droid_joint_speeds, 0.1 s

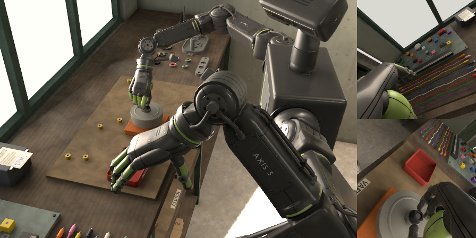R joints 91 58 -108 82 130 -60 -76, 486 -280 104, -1 -1 -100, 10 100 -2, 16, tips 17 25 106, 17 68 107, 7 44 74, -10 40 66, -22 39 59. L joints 32 100 16 106 103 -98 19, 326 440 457, 0 0 -100, -100 0 0, 96, tips 15 12 123, 21 -106 124, 4 -106 125, -13 -107 122, -28 -104 102. Torso joints 397. Base. Camera 227 951 976, 9 -80 -59, -99 -12 1

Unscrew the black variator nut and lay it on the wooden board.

[0.29, 0.37, -0.34, 0.74, -0.90, 0.99, 1.98, 0.83, 0.000, 0.000, 0.000, 0.000, 0.000, 0.000, 0.000, 0.000, 0.000, 0.000, 0.000, 0.000, 0.000, 0.000, 0.000, 0.00, 0.00, 0.00, 0.00, 0.00, 0.00, 0.00, 0.00, 0.000, 0.000, 0.000, 0.000, 0.000, 0.000, 0.000, 0.000, 0.000, 0.000, 0.000, 0.000, 0.000, 0.000, 0.000, 0.000, 0.000, 0.000, 0.00]
